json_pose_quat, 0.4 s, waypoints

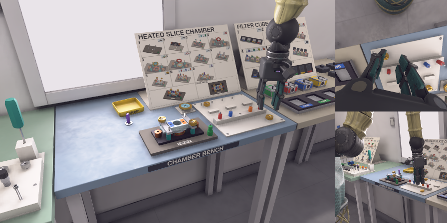R 366 -505 72, 0 1 -100, 92 39 0, 36. Base. Camera 298 285 440, 44 -76 -48, -87 -49 -2
{"arm": {"position": [0.366, -0.505, 0.072], "rotation": [0.003, -0.554, -0.832, -0.003], "gripper": 0.036}, "base": [0.000, 0.000, 0.000]}

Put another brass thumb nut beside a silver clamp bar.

{"arm": {"position": [0.350, -0.520, 0.048], "rotation": [0.001, -0.481, -0.877, 0.004]}, "base": [0.000, 0.000, -0.001]}
